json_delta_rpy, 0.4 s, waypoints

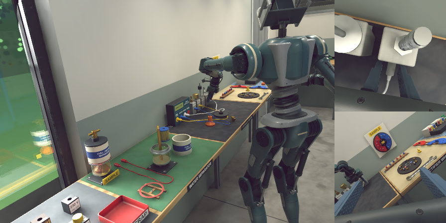R 279 -341 188, 96 26 -7, 22 -91 -34, 110. L 619 106 47, 29 20 -94, 58 -82 0, 30. Base. Camera -983 988 567, 90 -30 -31, -34 -93 -10

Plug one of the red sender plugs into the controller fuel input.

{"right": {"position": {"x": 0.1, "y": -0.1, "z": -0.1}}, "left": {"position": {"x": -6.8, "y": -5.5, "z": 15.7}, "rotation": {"roll": -0.1, "pitch": 0.7, "yaw": 0.0}, "grip": 0.29}, "base": {"forward": 0.1, "left": 0.0, "turn_left": 0.0}}
